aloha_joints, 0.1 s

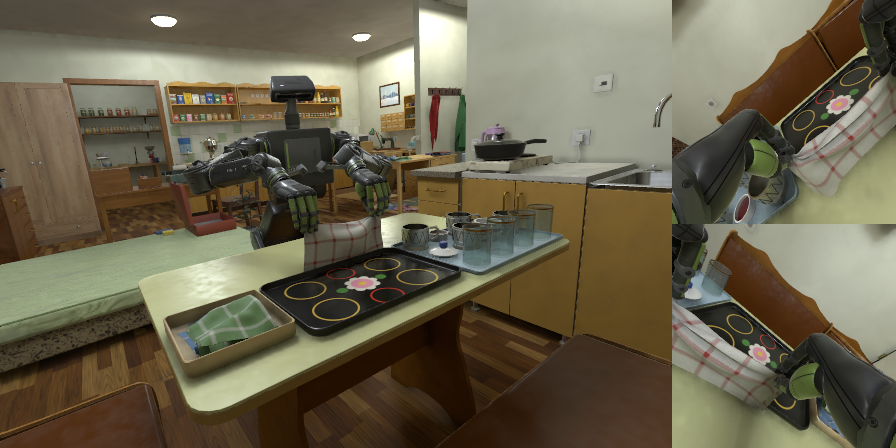R joints 72 46 -67 80 54 -44 26, 686 -262 120, 33 6 -94, 92 20 34, 0, tips 15 38 125, 20 51 126, 4 50 126, -12 47 122, -28 49 109. L joints 71 0 -63 67 15 -71 56, 670 -63 122, 33 -2 -94, -94 7 -33, 0, tips 12 -37 124, 21 -47 124, 4 -50 125, -13 -47 122, -28 -49 109. Torso joints 290. Base. Camera 1462 -619 328, -85 47 -23, 50 87 -7
[1.231, -0.007, -1.104, 1.168, 0.253, -1.243, 0.979, 0.00, 0.012, -0.037, 0.124, 0.021, -0.047, 0.124, 0.004, -0.050, 0.125, -0.013, -0.047, 0.122, -0.028, -0.049, 0.109, 1.260, 0.809, -1.171, 1.390, 0.936, -0.769, 0.452, 0.00, 0.015, 0.038, 0.125, 0.020, 0.051, 0.126, 0.004, 0.050, 0.126, -0.012, 0.047, 0.122, -0.028, 0.049, 0.109, 0.290, 0.000, 0.000, 0.000]

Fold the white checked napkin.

[1.189, 0.022, -1.113, 1.253, 0.231, -1.269, 1.005, 0.00, 0.016, -0.056, 0.117, 0.020, -0.038, 0.121, 0.004, -0.047, 0.123, -0.013, -0.048, 0.122, -0.028, -0.049, 0.109, 1.221, 0.850, -1.166, 1.465, 0.904, -0.762, 0.493, 0.00, 0.017, 0.057, 0.118, 0.020, 0.041, 0.122, 0.004, 0.045, 0.123, -0.012, 0.047, 0.122, -0.028, 0.049, 0.109, 0.290, 0.000, 0.000, 0.000]
